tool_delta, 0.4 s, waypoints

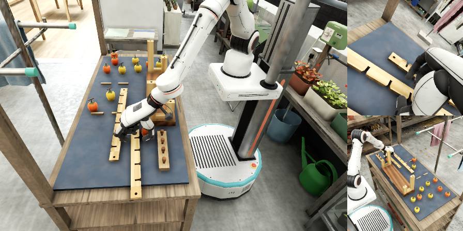R -121 645 590, 0 100 0, -99 0 -15, 29, tips 23 31 157, 23 102 159, 9 62 105, -14 57 94, -30 55 84. Base. Camera 1484, 4 64 76, 100 -6 0

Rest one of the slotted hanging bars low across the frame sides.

R500500527500500500489t500508498i501493498m500500493r500501495l501501495 B500500500
